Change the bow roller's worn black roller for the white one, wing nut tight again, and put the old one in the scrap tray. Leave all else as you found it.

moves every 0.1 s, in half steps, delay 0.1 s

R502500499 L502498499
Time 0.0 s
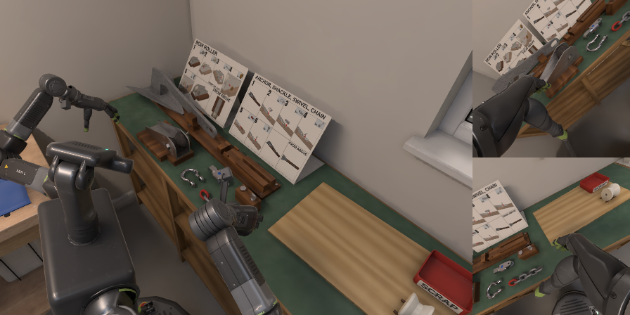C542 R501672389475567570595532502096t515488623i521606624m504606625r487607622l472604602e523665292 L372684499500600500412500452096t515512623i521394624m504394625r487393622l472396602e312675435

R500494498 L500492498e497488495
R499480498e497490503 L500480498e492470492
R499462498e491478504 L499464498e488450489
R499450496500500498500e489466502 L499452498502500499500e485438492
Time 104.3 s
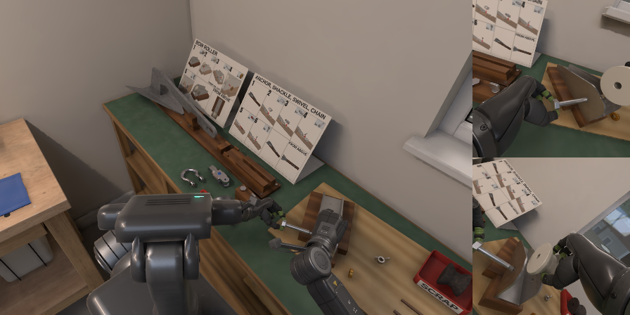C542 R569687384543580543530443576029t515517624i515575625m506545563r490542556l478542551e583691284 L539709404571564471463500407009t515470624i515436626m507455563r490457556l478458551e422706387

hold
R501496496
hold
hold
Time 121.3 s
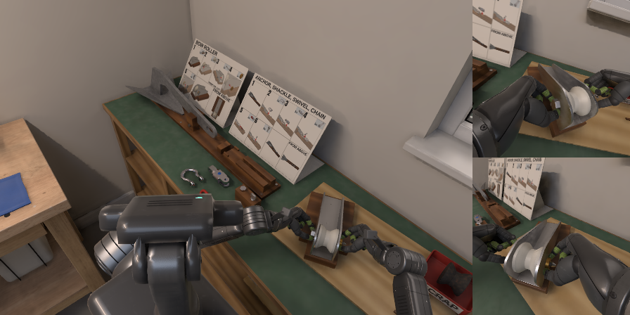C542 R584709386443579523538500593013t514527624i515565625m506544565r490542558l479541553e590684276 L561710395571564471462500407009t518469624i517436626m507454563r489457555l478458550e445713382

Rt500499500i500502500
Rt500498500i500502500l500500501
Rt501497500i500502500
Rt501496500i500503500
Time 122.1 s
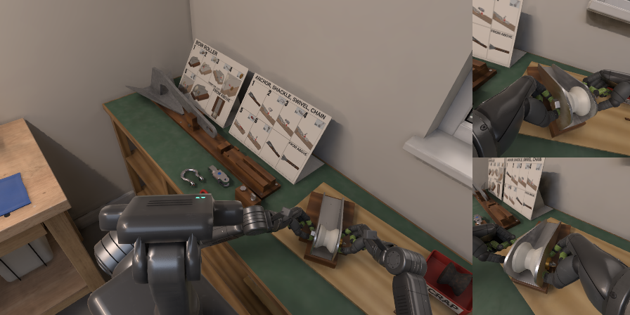C542 R584709386443579523538500593027t514517624i515576625m506543570r490541562l478540556e590685276 L561709395571564471462500407009t517469624i515437625m507454563r489457555l478458550e445713382

R500488498r500499503
R507470496t503497501r500500502
R516460494499498494500t501504501i500497500l501499503 Lt502470487
R522468493499498485500t500511499i500493499m500500499r500500499l501499501
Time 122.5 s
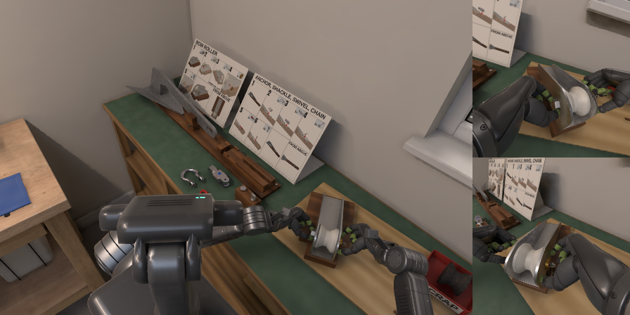C542 R585706385443579523538500593034t516511624i515577625m506543574r490540565l478540557e591682276 L561709395571564471462500407009t517469624i515437625m507454563r489457555l478458550e445713382

R520484493497498477500t500514499i501490499m500500497r500500497l501500498
R518494494495496468500t500502500i500502500m500500501r500500501l500500501
R515500496494496464500t500499501i500504501
R517506498495496462500t499497501r500500502l500500502
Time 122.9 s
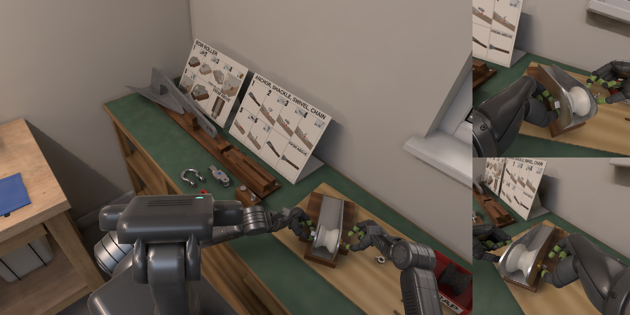C542 R590703384458588520535496593021t516521624i515572625m507543573r490540565l479539558e593678276 L561709395571564471462500407009t516469624i515437625m507454563r489457555l478458550e445713382

R517508496495496462500i499500500r500500501l500500501
R517508496495496462500i500499500
R515508496495496462500t500502500i500498500
R515510497495496462500
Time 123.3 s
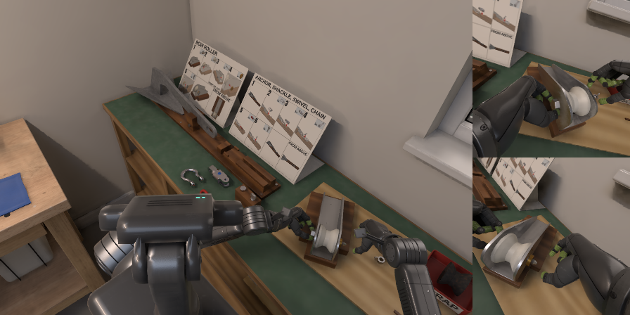C542 R595706383482597515531490595024t515519625i515574625m506543574r490540566l478539560e594676276 L561709395571564471462500407009t516469624i515437625m507454563r489457555l478458550e445713382

R515510497495496462500t500504499i500498499
R517510498495496462500t500501500i500499500
R515510496494496464500t500503500i500498500
R515510496494496464500t500506499i500494499m500500498r500500498l501500498
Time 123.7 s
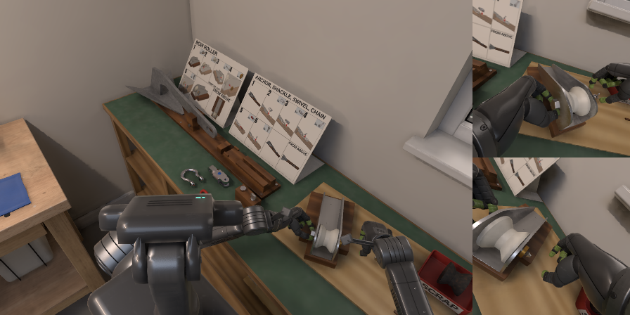C542 R599708383509599512525487596020t515522624i515572625m507543574r490540566l478539560e595676276 L561709395571564471462500407009t516469624i515437625m507454563r489457555l478458550e445713382

R515510496495496462500t500501500i500499500m500501500r500500499l501500500
R517512496495496462500t500504499i500496499m500500499l500500499e500496502 Lt501470488
R517514496495496462500t500498501i500501501m500500501r500500501l500500501
R517512496495496462500t500502500i500498500
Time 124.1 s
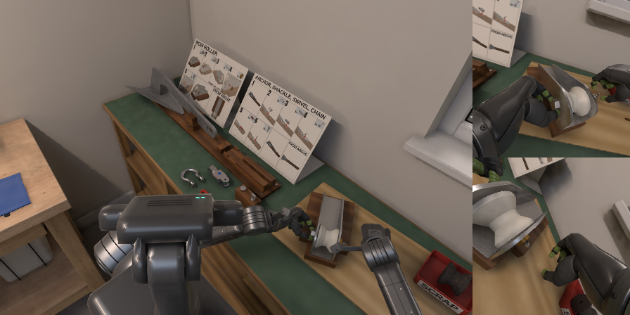C542 R604711382534594508518485597015t515526624i515568625m507543573r490540565l479539559e594675277 L561709395571564471462500407009t516469624i515437625m507454563r489457555l478458550e445713382

R514514495494496464500t500499501i500500501
R513510497495496468500
R509508498495496476500t500499500 Lt502471488i505528488
R504502499
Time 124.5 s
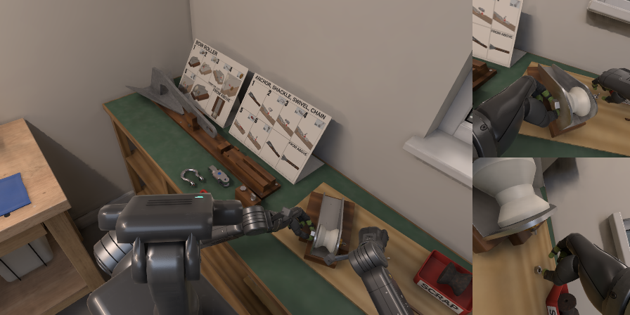C542 R609713381555583506512485598016t515525625i515569626m507543574r490540566l479539560e594677277 L561709395571564471462500407009t515469624i515437625m507454563r489457555l478458550e445713382

R500498498499500496500
hold
hold
hold
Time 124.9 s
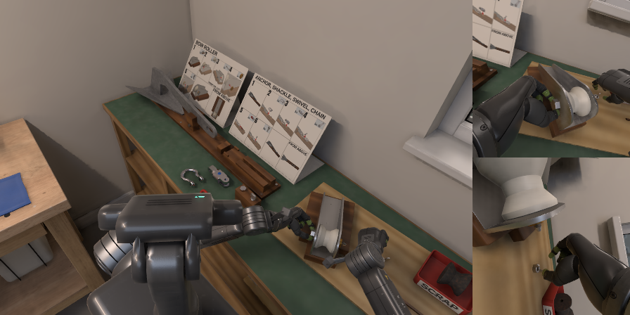C542 R609714381558581506511485598016t515525624i515569626m507543574r490540566l479539560e594677277 L561709395571564471463500407009t515470624i517437626m507454563r489457555l478458550e445713382

hold
R498498500
R496498499
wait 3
R508512500t500501500i500498500
R516528500t500503500i500497500
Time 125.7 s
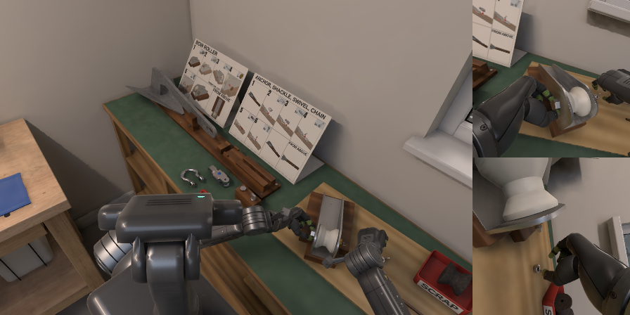C542 R609714381558581506511485598016t515525624i515569626m507543574r490540566l479539560e593677277 L561709395571564471463500407009t515470624i517437626m507454563r489457555l478458550e445713382

R517536498t500505499i500494499r500500499l500500499
R513534499t500502500i500499500r499500500l500499500 Lt503471488i503527488
R507528498
R502522499
